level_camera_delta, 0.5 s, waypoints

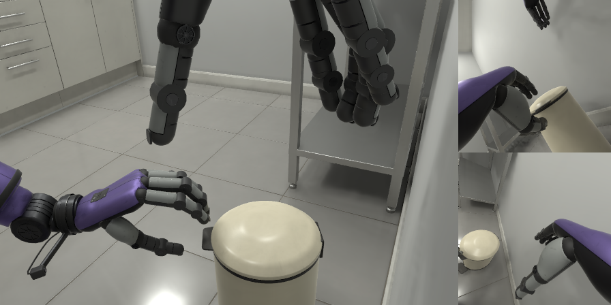R 21 152 366, 0 100 0, 96 0 29, 168, tips 26 -18 216, 37 182 218, 7 183 219, -22 184 213, -49 181 180. L -123 555 645, 81 58 5, -58 82 -3, 88, tips 26 -25 217, 37 -139 219, 7 -139 220, -22 -140 213, -48 -144 191. Camera 932, -2 48 87, 100 5 0

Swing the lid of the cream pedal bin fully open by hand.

R500500500 L559509502500500500499t500499500i500499500m500500500r500499500l500499500
